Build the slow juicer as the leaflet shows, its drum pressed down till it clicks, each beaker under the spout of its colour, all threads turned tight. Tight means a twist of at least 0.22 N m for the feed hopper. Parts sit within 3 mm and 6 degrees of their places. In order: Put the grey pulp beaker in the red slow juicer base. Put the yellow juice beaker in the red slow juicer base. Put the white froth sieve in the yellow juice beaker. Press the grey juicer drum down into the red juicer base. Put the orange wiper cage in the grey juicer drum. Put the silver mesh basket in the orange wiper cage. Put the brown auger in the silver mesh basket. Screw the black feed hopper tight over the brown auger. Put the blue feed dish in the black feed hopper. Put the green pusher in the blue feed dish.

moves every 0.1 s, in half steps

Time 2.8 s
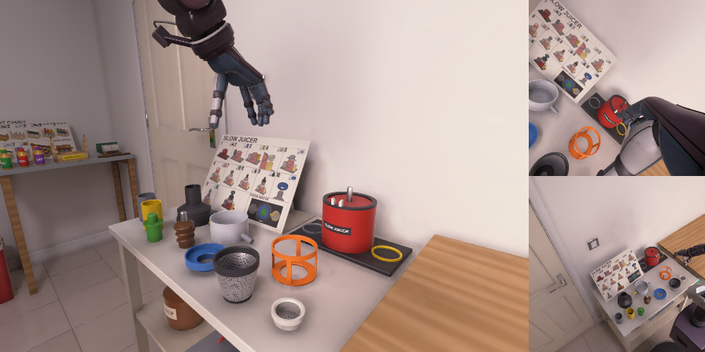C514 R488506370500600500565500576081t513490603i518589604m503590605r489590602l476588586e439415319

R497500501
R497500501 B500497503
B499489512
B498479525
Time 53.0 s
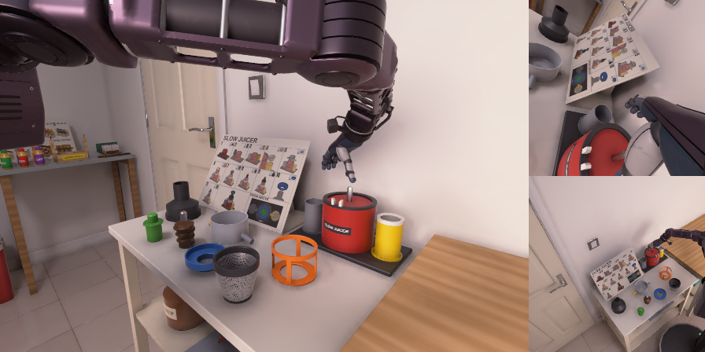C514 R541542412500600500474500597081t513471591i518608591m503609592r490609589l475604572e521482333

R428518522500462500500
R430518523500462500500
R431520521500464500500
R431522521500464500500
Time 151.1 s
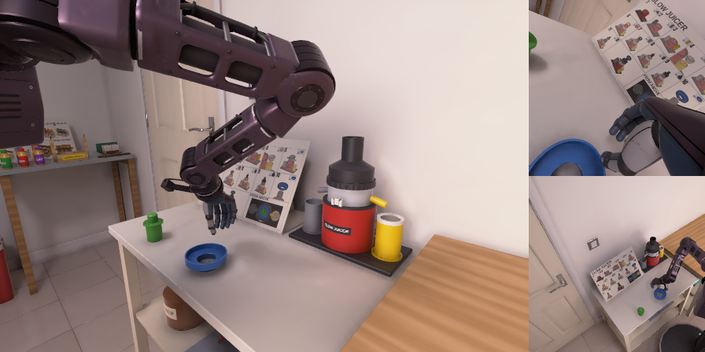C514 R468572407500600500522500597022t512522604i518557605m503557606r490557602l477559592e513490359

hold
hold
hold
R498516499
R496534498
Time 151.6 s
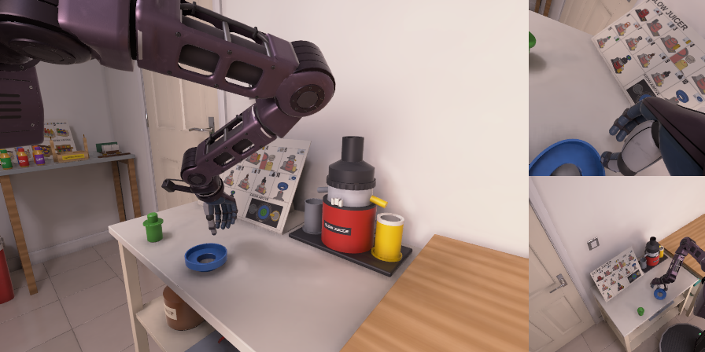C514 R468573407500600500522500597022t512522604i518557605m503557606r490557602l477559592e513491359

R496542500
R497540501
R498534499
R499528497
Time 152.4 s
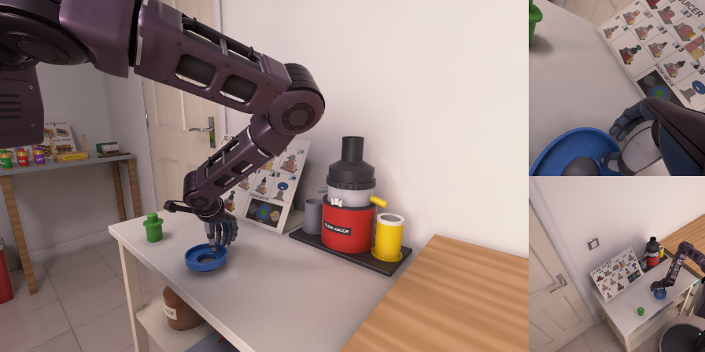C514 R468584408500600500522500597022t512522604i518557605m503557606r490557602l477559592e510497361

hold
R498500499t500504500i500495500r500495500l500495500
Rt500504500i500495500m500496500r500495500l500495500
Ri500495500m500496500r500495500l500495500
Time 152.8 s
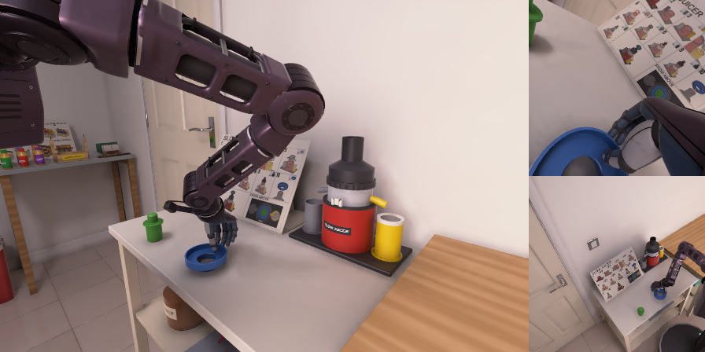C514 R468584407500600500522500597013t512526604i518552605m503551605r490552602l477554592e510497361

Rt500504500i500495500r500495500l500495500
Rt500504500i500495500m500496500r500494500l500495500
Rt500504500i500495500m500496500r500495500l500495500
Rt500504500i500500499m500496500r500495500l500495500
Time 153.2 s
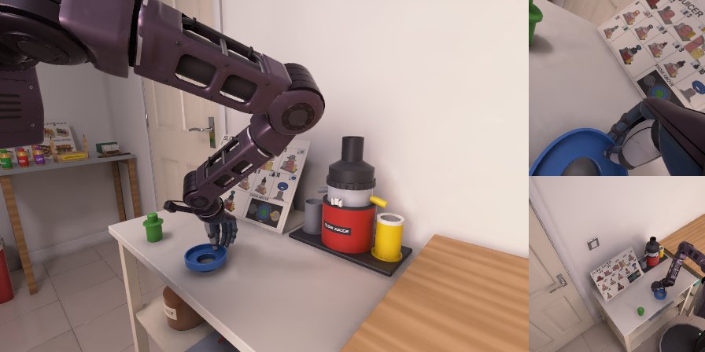C514 R468584408500600500522500597003t513530604i518546606m503546605r490545603l477547592e510497361

Rt500504500m500496500
Rt500505500
Rt500502500i500499500m500501500r500497500l500498500
Rt501513495i499492498m500497498l500497500
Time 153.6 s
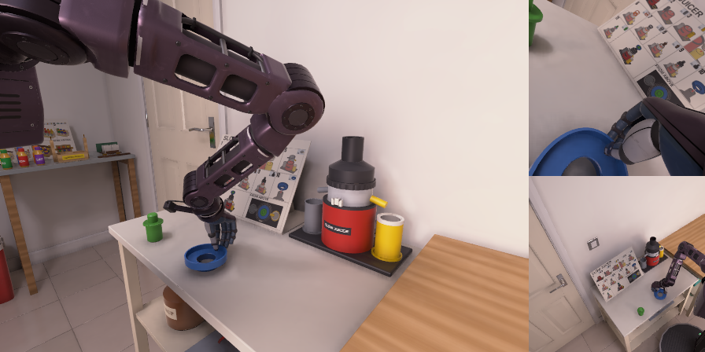C514 R468584407500600500522500597000t513533605i518547605m503544606r490542602l477544592e510497361

Rt503525487i499485494m501493496l500498500
Rt505533480i498481491m501489494
Rt504530481
Rt504530481i497481490m500487493r500499499l500499500
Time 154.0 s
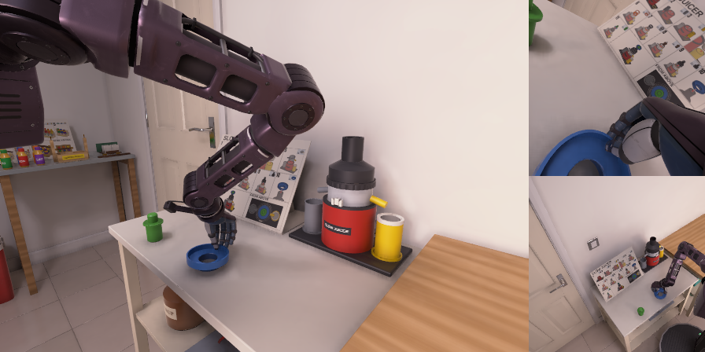C514 R468584407500600500522500597000t514536604i519545605m506544605r490540603l477542592e510497361

Rt503530482r501494497
hold
R498496499r501496498
R498480499i499480490m502490494r500499500
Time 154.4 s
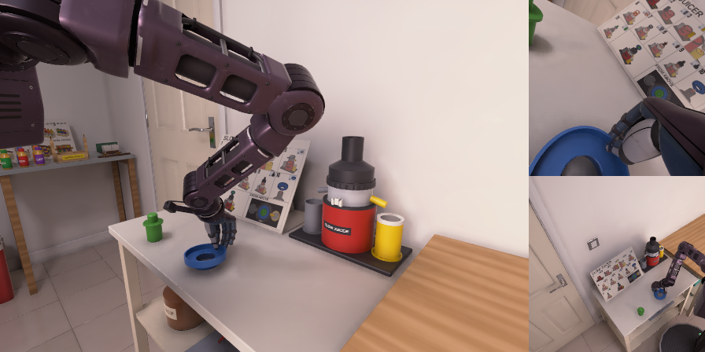C514 R468584407500600500522500597000t513536603i517546605m502542605r490536601l477541592e510497361

R498460499502502501500e515490476
R500438500502504501500e518478473
R504422500500508500500i499479489r500501500
R510408503500510500500
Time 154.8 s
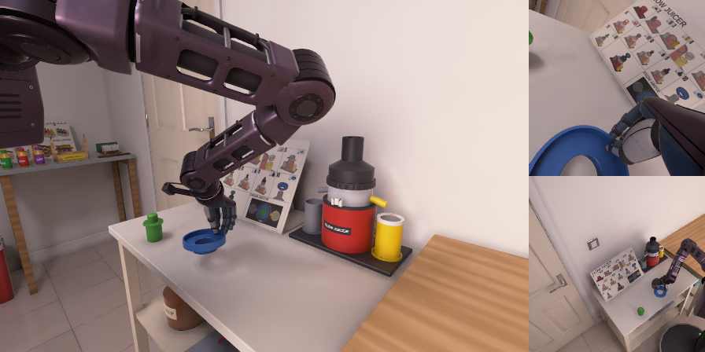C514 R468574407500600501525499597000t513536603i517546605m501542604r490536601l477541592e513492357

R518400505500510500500
R530398507498512499500t503529482r501498499e522440466
R538400508498512499500e520442461
R548408511500512500500e517448455
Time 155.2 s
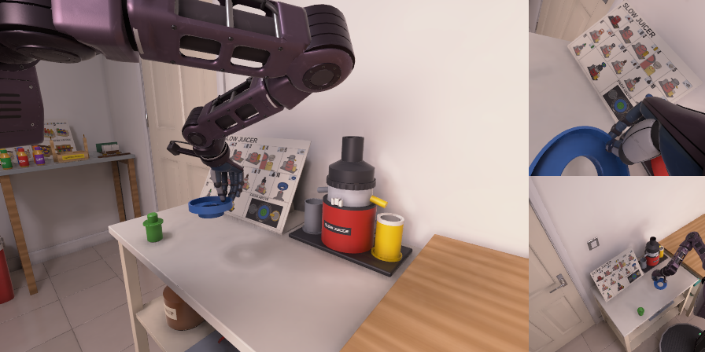C514 R475550409500600500534500594000t513536603i518546605m501542604r491537601l477541592e518480349

R556414513500512500500e516458447
R565420513500512500500
R571426514500512500500
R577430517500512500500
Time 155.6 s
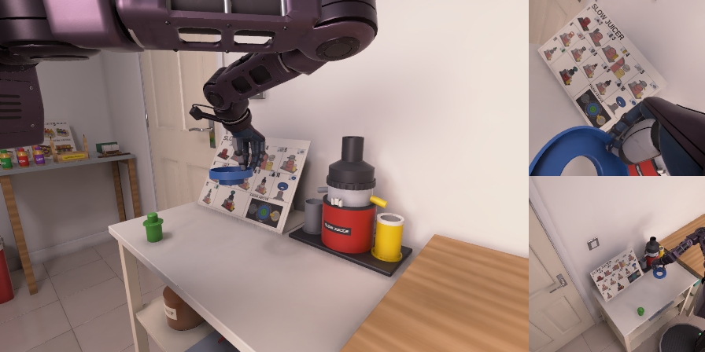C514 R487535411499600501541499591000t513536603i518546605m501542604r491537601l477541592e521473338

R580436519499512497500t502529483m503490494r500499499
R587442520499512497500
R589448519500512500500
R593452521500512500500
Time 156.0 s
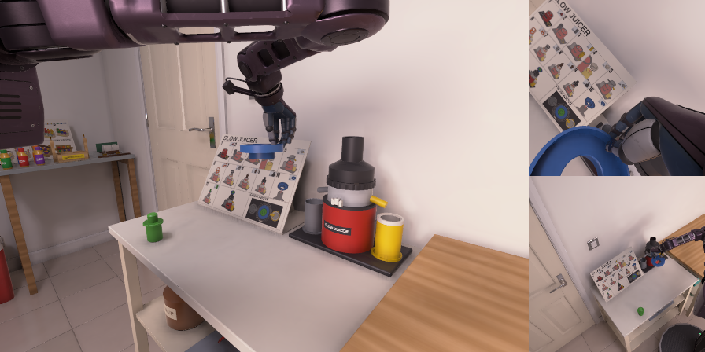C514 R508520416499600501550500587000t513536603i518546605m502542604r491537601l477541592e521471332

R593458521501512498500
R593460521501512498500
R594460519501512498500e498486513
R596462520499512497500e497480523
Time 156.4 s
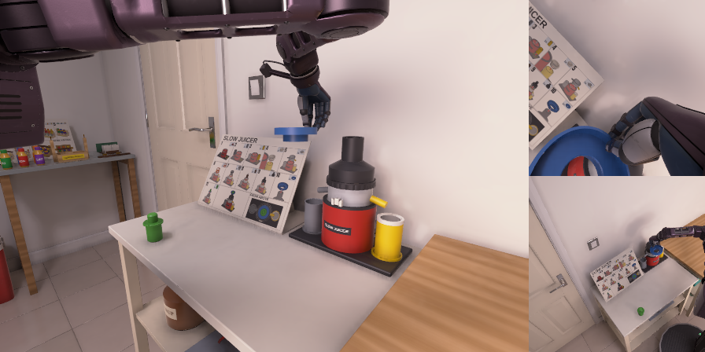C514 R529512420499600501557500582000t513536603i518546605m502542604r490537601l477541592e521469333

R597466521499512497500t501529483m502489494
R597470521501512498500
R596476520501512498500
R591486520501512498500t500529483m500490494r500499500
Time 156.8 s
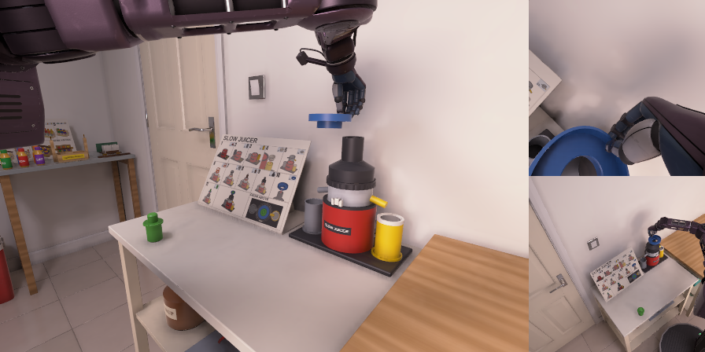C514 R550505425499600501564500577000t514536604i518545605m505543605r490537601l477541592e520466340

R580498519499510497500
R554512512499508497500
R529522506m503488493r500498499
R511518501
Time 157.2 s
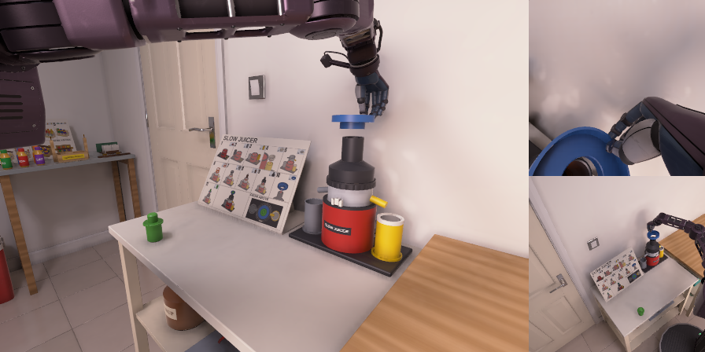C514 R563507428499600500568500573000t513536604i518545605m501542605r490537601l477541592e518466349

R501506498501502498500
hold
hold
hold
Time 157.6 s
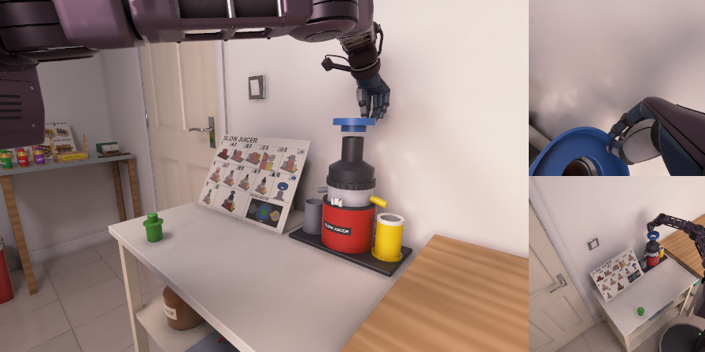C514 R563508428500600501569499573000t513536604i518545605m502542605r490537601l477541592e518466349

hold
R496498498
R495498497
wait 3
R496498498503500499500
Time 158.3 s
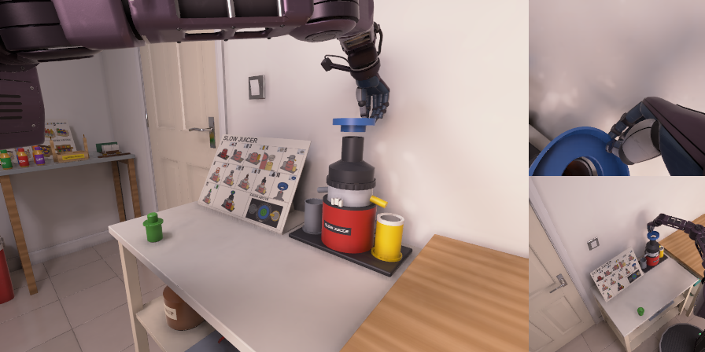C514 R563508428500600501569499573000t513536604i518545605m502542605r490537601l477541592e518466349

R497498496505500498500
R497500496506500496500t500528483i498478488r500499500
R496500498509500496500
R497502496
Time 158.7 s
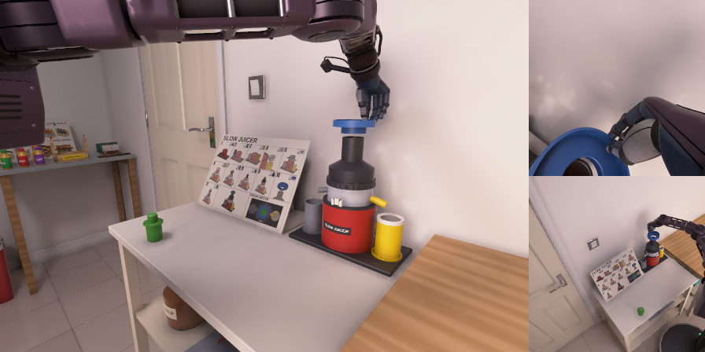C514 R563508427502600504569495573000t513535604i518545605m502542605r490537601l477541592e519467346

R499504497503500499500i498479489r501500500
R498508499
R497508501
R496508500i498480489r500498498
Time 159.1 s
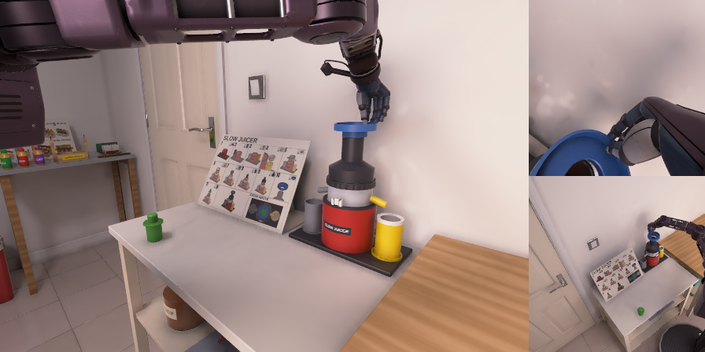C514 R564510427503600507569493572000t512535604i518544605m502542605r490538602l477541592e519468345

R496508498r500497498
R496508498
R496510498
R498498499
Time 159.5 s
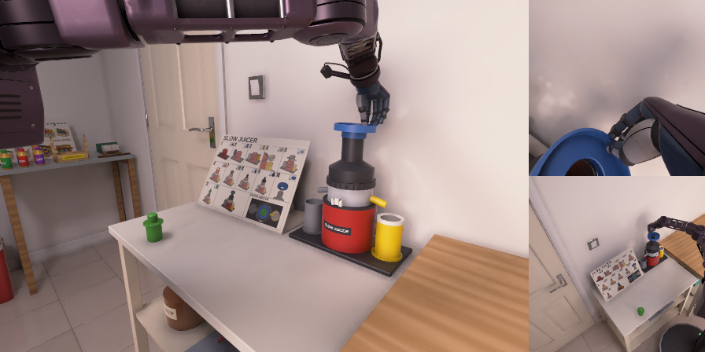C514 R564511427503600507569493572000t512535603i518545605m502542605r490538601l477541592e519469345

hold
R496496498
hold
hold
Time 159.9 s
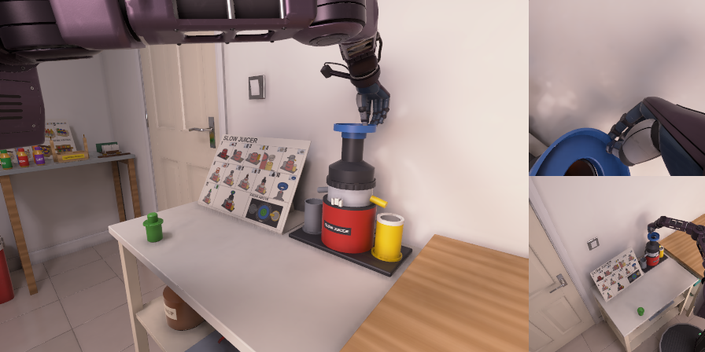C514 R564511427503600507569493572000t512535603i518545605m502542605r490537601l477541592e519468345

hold
R496488498t500528484i498479488m502488492r501498499
R496480498
R496484498
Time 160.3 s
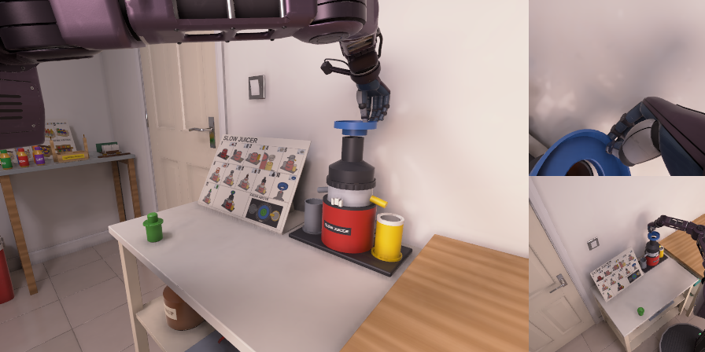C514 R564509427503600507569493572000t512535604i518544605m504542605r490537601l477541592e519468345

Rm501490494
hold
hold
R497500501t501529484m503487492
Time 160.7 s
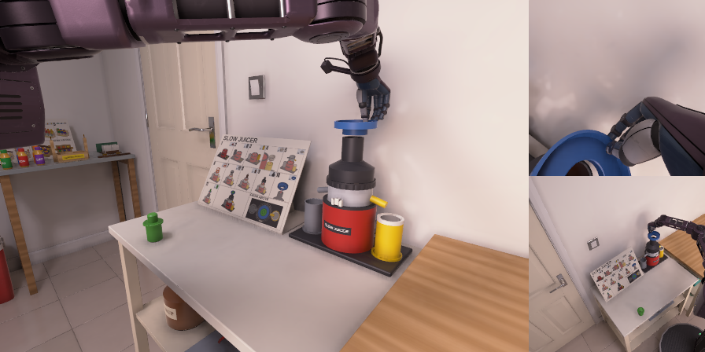C514 R564509427503600507569493572000t512535604i518544605m501542604r490537601l477541592e519468345

R495502504498500499500
R494504508496500498500
R495506506m501490494
R497508501
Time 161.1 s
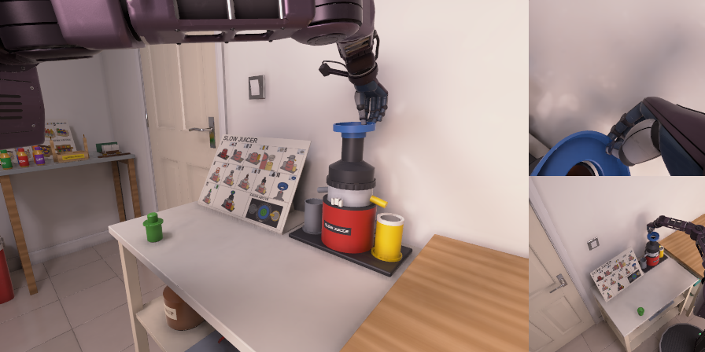C514 R563510429503600505568494573000t512534604i518543605m504542605r490537601l477541592e519468347

R498508499
R496508498i498481489m499492495r500497498
R496508498
R498508499
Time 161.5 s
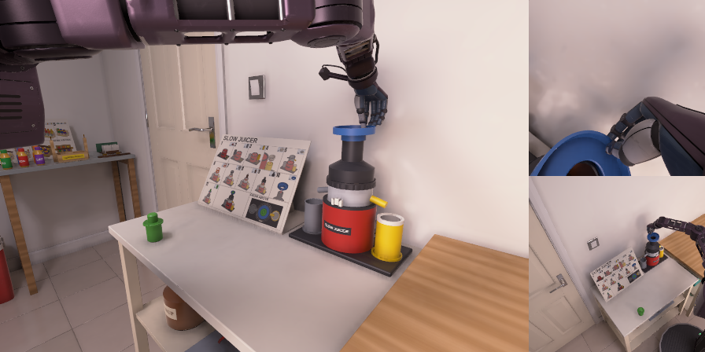C514 R563512428504600505569494573000t512534604i518544605m502542604r489537601l477541592e519469347

R498508499m502489493r501499499
R496508498m503488493r501499500
R496508498
R498508499m502489493r501497498
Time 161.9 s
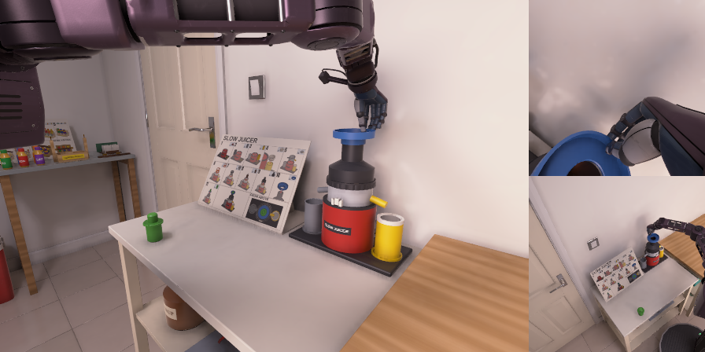C514 R563515428503600505569494572000t512534604i518543605m502542604r490538602l477541592e519469347

hold
hold
Rm501490494
hold
R496502498t501526487i498483491m501492495r500498499
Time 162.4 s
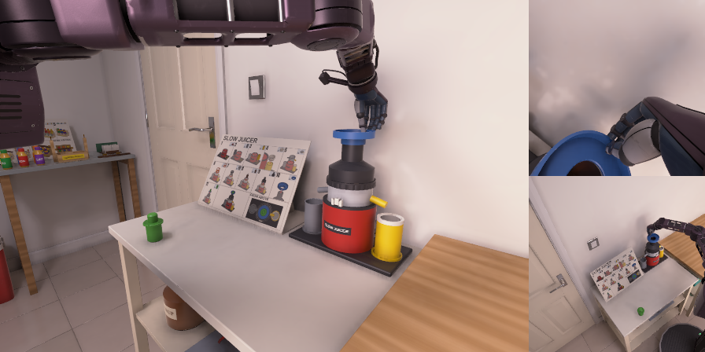C514 R563515428503600505569494573000t512534604i518543605m504542604r490537601l477541592e519470347

Rt500511496i499493497m500496498r500499500
Rt500499500i500501500m499500500r500501500l500501500
Rt500497500i500503500m498502500r500503500l500503500
Rt500495500i500504500m499504500r500504500l500505500
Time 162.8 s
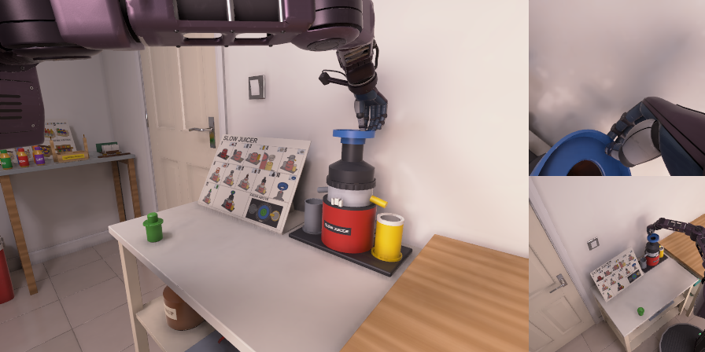C514 R563515428503600505569494573000t512533604i518547605m504545605r490539601l477542592e519470347

Rt500488500i500511500m500513500r500515501l500519500
Rt500486501i500511500m500514500r500513501l500516500
Rt500485501i500507500m500509500r500509500
R498500499t500487501r500507500
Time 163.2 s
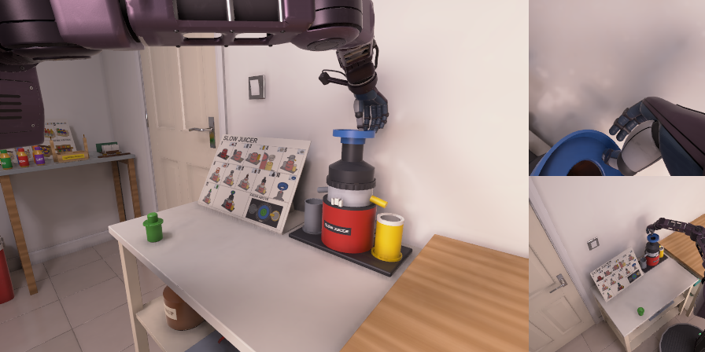C514 R563515428503600505569494573021t513524604i518557605m504557605r490552602l477559592e519470347

Rt500489501
Rt500491501
Rr500502500
hold
Rt500495501
Rt500496501
R498502499t500491500i500507500m500506500r500506500l500506500
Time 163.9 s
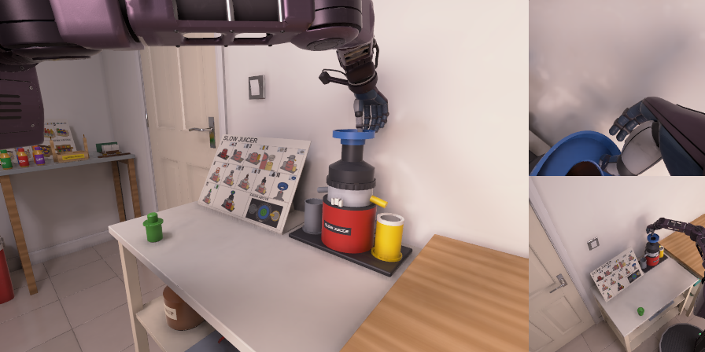C514 R563515428503600505569494573026t513518604i518556605m504557605r490557602l477559592e519470347

R498486499t500485500i500511500m500511500r500511500l500511500
R496466498t500484500
R484454492497498501500t500494500
R466454483496494503500t500503500
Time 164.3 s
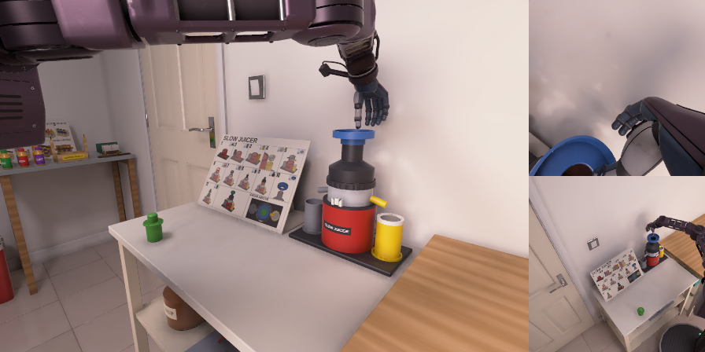C514 R563510428503600505569494573049t513505604i518566605m503567605r490567602l477569592e519468346

R439466471494490504500t500507500
R418482458494488504500
R402496454495486504500
R398504454496484503500
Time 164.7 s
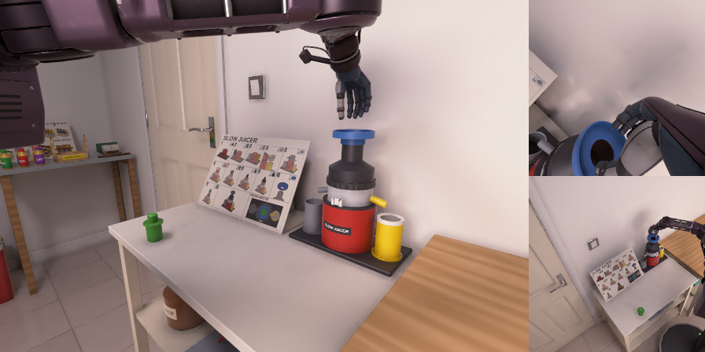C514 R549505421501600501563498578045t513510604i518567605m503568605r490568602l477570592e521468335

R395510460497484501500
R395514464499486502500
R392518469499486502500
R390520473499484502500
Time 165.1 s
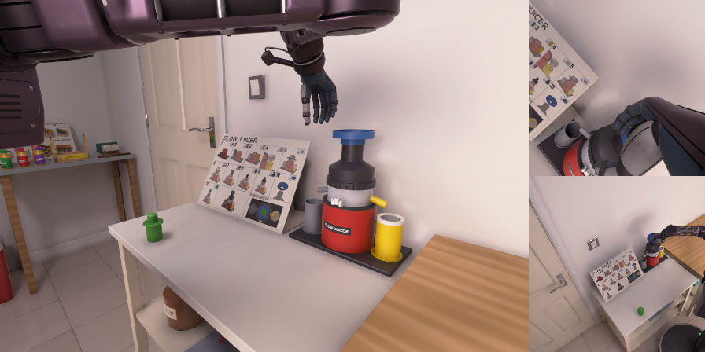C514 R524508412501600501553499585044t513511604i518567605m503568605r490568602l477570592e521471325

R392520478499486502500
R391522485499486502500
R389524488499484502500
R389524493499484502500
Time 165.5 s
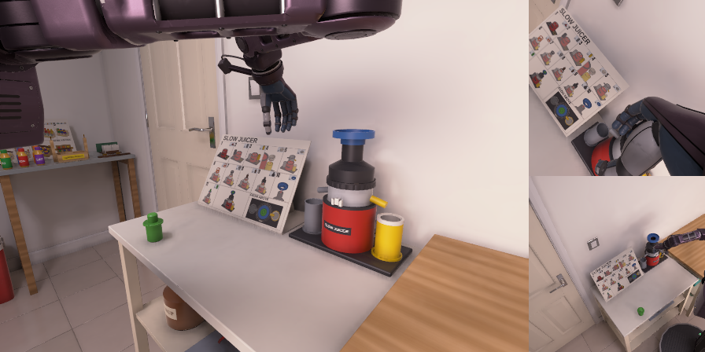C514 R502512408501600501544499590044t513511604i518567605m503568605r490568602l477570592e521472325

R388524499499486502500e497484550
R388526503499486502500e494478569
R390526509499486502500
R393530512499484502500
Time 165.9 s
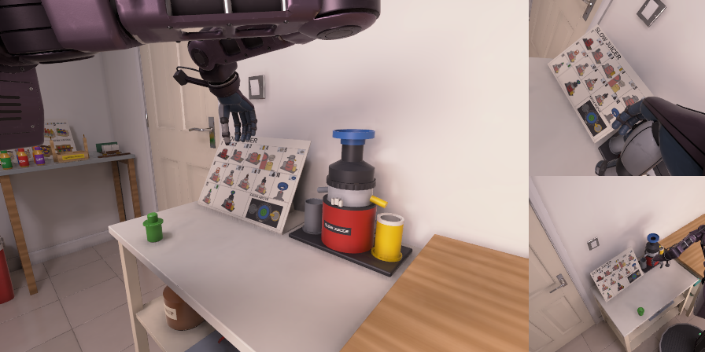C514 R481517408501600501535499594044t513511604i518567605m503568605r490568602l477570592e520468340

R394532518499484502500e470478606
R395534521499486502500e457460615
R397534526500486500500e443462619
R400538529500486500500e432472616
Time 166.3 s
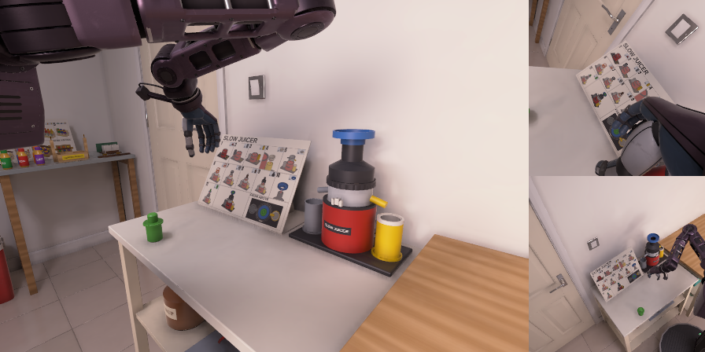C514 R456525413500600500524500597044t513511604i518567605m503568605r490568602l477570592e511462365

R405542532500486500500e426492606
R406546535500486500500e428518593
R409550537500486500500e429534581
R413556539502486501500e429542569
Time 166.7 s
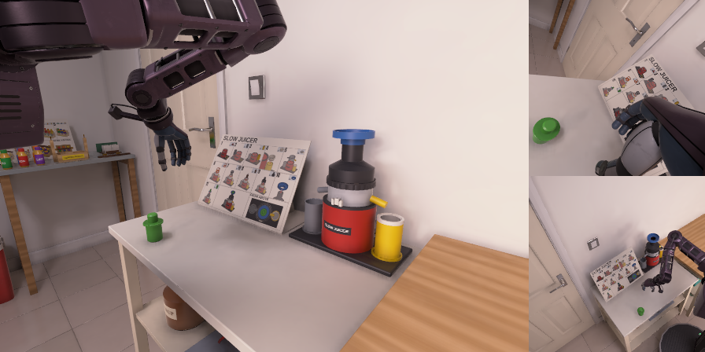C514 R439534419501600500515500599044t513511604i518567605m503568605r490568602l477570592e494464386

R420562538502484501500e433550556
R427570537500484500500e436556546
R443576532500486500500
R459580524502488501500
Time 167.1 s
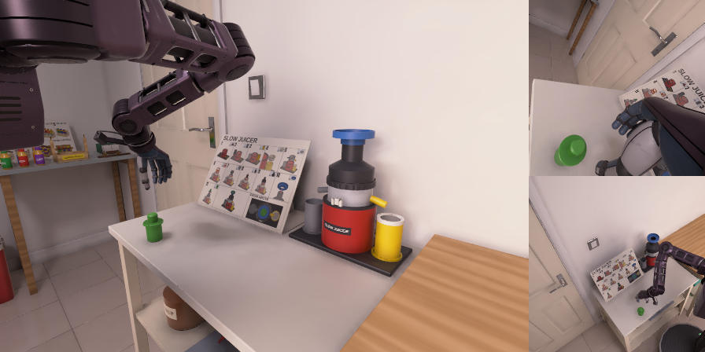C514 R422548428501600500504500600044t513511604i518567605m503568605r490568602l477570592e480475396

R475570514502490501500
R490550506502492501500
R497528501
hold
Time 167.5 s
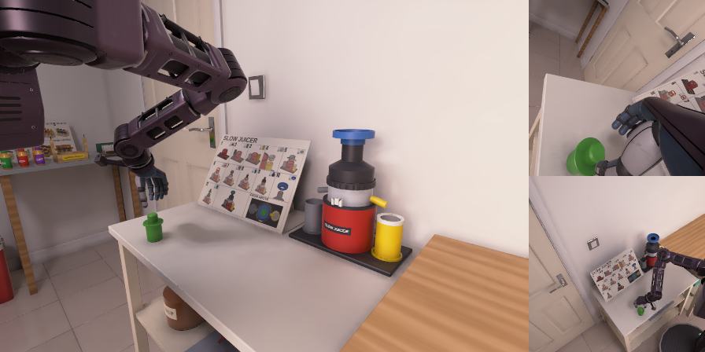C514 R418562430500600500497500600044t513511604i518567605m503568605r490568602l477570592e477485397

hold
hold
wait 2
R500500500
hold
